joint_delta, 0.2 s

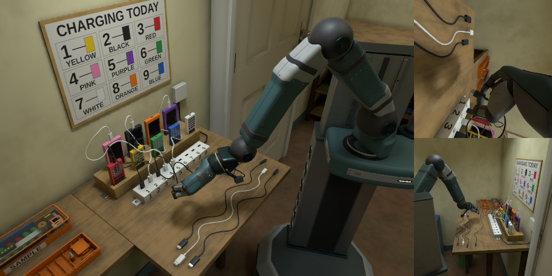R joints 63 35 118 -36 -62, 317 -560 87, -21 -77 -61, 95 -31 7, 5, tips 18 30 107, 19 57 109, 7 45 64. Torso joints 594. Base. Camera 936 -322 749, -79 -18 -59, -23 97 0

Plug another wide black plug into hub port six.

R504500510480427495t500502499i501495498m500500500 B500500500
